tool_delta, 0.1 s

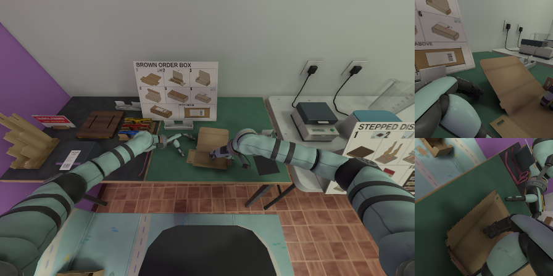R 70 592 316, 15 97 20, -98 13 13, 81, tips 13 -9 104, 18 87 105, 3 90 105. L -92 594 381, 73 61 -30, -43 7 -90, 81, tips 13 11 103, 18 -89 104, 4 -90 105. Base. Head 0 45. Camera 1340, 0 81 59, 100 0 0

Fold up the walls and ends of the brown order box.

R502498508503501499500t500500501i500502499m502498501 L505495511500500500500t500500500i500500500 B500500500
